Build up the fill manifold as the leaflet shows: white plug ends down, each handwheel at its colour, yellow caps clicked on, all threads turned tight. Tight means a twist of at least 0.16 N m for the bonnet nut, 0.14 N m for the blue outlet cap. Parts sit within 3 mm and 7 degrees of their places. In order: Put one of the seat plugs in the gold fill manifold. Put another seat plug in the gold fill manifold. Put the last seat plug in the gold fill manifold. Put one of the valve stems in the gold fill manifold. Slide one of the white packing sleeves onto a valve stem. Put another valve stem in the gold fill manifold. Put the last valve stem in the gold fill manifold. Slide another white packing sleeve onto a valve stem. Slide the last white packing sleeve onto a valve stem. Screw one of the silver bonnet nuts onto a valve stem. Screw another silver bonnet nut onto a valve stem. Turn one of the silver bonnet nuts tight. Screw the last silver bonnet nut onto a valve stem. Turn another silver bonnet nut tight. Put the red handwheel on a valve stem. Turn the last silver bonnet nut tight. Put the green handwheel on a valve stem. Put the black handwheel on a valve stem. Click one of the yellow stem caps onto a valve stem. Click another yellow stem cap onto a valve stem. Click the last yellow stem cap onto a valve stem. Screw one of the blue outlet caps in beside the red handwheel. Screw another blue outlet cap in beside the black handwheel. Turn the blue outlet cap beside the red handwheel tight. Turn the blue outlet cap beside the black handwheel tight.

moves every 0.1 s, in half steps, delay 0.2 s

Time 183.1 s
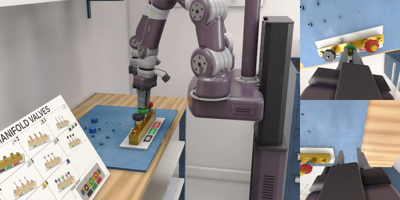C517 R485621668500600500504500600042e522508651 L490619603489599509561500579016e521503569

L501490497
hold
hold
hold
L501490497501500502513
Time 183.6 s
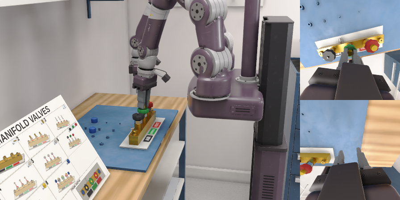C517 R485621668500600500504500600042e522508651 L490619603489599509561499579016e521503569

hold
hold
hold
hold
L502500499
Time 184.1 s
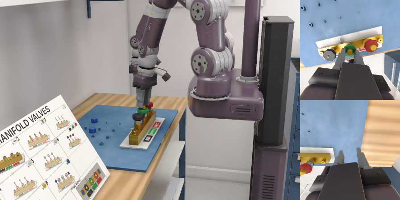C517 R485621668500600500504500600042e522508651 L490618603488599510561500579029e521502568

L502494499
L501482497
L494474489499500498500
L481478479497498499500
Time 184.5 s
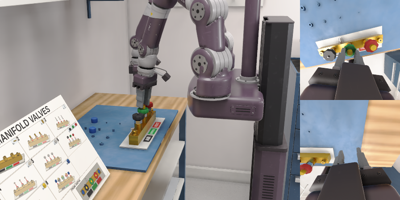C517 R485622668500600500504500600042e522508651 L490618603488599509561500579029e521502568

L461486464497496497500
L442492449497496497500
L426500433496494495500
L417510423494494495500
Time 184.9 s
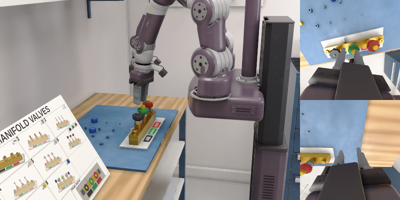C517 R485621668500600500504500600042e522508651 L485613599490599508560500580029e520500565

L412522421494494495500
L410538421494492495500
L409556420494492495500
L409570420495494497500
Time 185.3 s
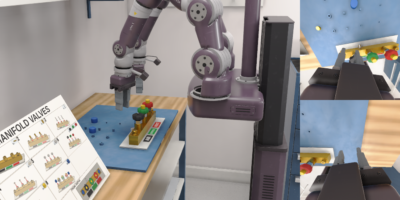C517 R485621668500600500504500600042e522508651 L468615584494600505557499582029e509503559

L417572423495494497500
L428564433495494497500
L444548449496494499500
L464532465
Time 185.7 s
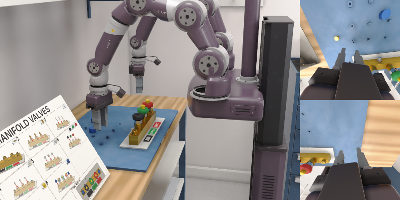C517 R484622668500600500504500600042e522508651 L449629567499600502553499585029e491517554

L481516481
hold
hold
L503500501
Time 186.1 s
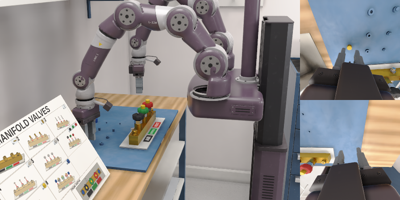C517 R485621668500600500504500600042e523508651 L440637559500600501551500586029e484525550

hold
hold
hold
R494500494 L502506499
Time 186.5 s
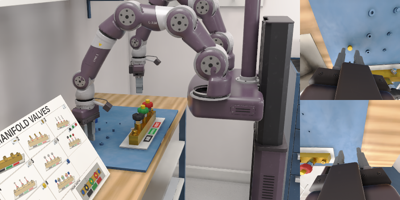C517 R485621668500600500504500600042e522508651 L440637559499600500551500586029e484525550

R481504485 L502516499
R459510471 L502528499
R439514461 L502534499
R423520449 L502530499
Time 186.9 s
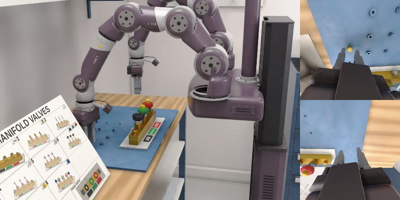C517 R482622666500600500504500600042e521509650 L440640559499600500551500586029e483527550

R410526440 L501520497500500500500
R407530437 L502510499
R407532437499498503500 L502502499500500500470
R407530437
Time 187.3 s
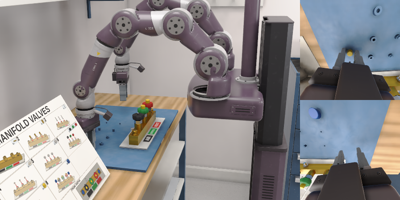C517 R464627654501600500504499600042e511517644 L440646559499600500551500586029e481532551

R407528437
R415524443
R429518453
R450512468
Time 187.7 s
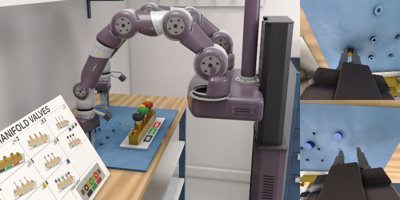C517 R447633642501600500503500600042e499531637 L440646559499600500551500586016e481532551

R471506480
R487502492
hold
hold
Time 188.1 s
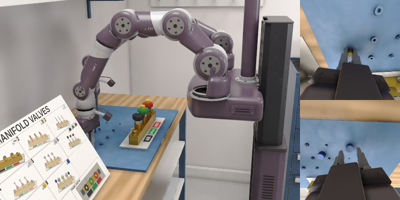C517 R435637634500600500503500600042e494542632 L440646559499600500551500586016e481532551

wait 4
R503496501 L503496501
R503498503
L503498501
R504498501
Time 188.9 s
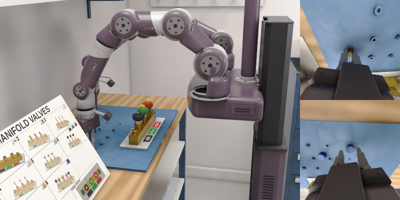C517 R434636634500600500503500600042e494543632 L440646559499600500551500586016e481532551

hold
R502498499 L504496501
R502504499 L514486506
R504510499 L528472514
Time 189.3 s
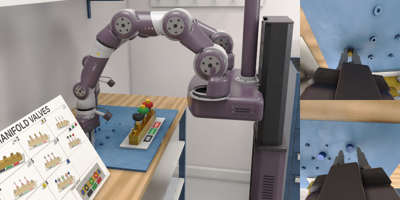C517 R435637635500600500503500600042e494542632 L440646559499600500551500586016e481532551

R504520501 L548446527
R504528501 L571424538
R504524501 L593406548
R503514501 L606396557
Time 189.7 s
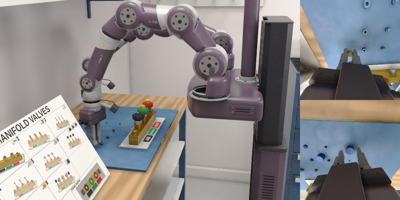C517 R435639634500600500503500600042e494544632 L445640562499600500551501586016e485525553

R502506499 L611402559
R502500499501500502483 L609416558
L598444551
L583466543
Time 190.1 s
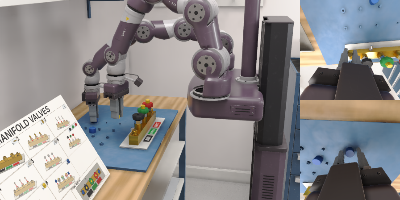C517 R435643635500600500503500600042e493548632 L469617575498600500551501586016e505505557

L558484532
L538494520
R502498499500500500496 L518498509
R502498499 L507500502
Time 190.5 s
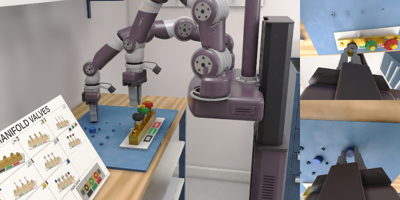C517 R435643635499600500503500600027e493547632 L484611584499600500551501586016e518498559

hold
hold
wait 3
L502504499
L502510499
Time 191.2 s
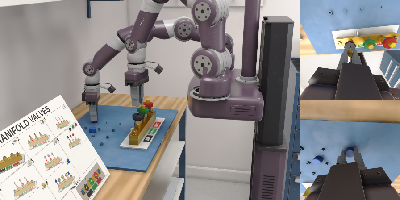C517 R435643635500600500503500600027e493547632 L485611584499600500551500586016e519498559

L502520499
L502528499
L502532499
L502532499
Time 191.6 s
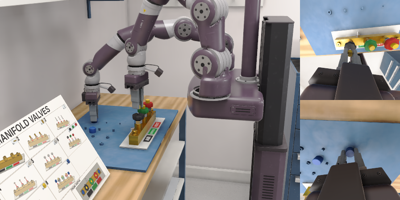C517 R435643635500600500503500600027e493547632 L485615584500600500551500586016e518499560

L502524499
L504514499
L504510499
hold
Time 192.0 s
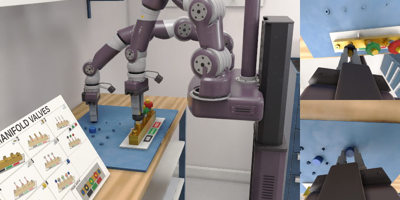C517 R435643635500600500503500600027e493547632 L485620585499600500551500586016e514503563

L502504499
L502498499
L504492499
L504486499
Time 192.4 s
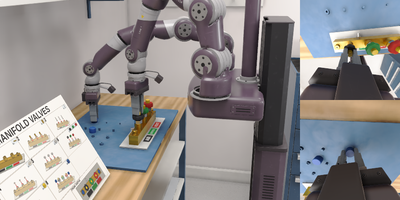C517 R435643635500600500503500600027e493548632 L485620585499600500551500586016e514503563

hold
hold
hold
R504484499 L502488499500500500513
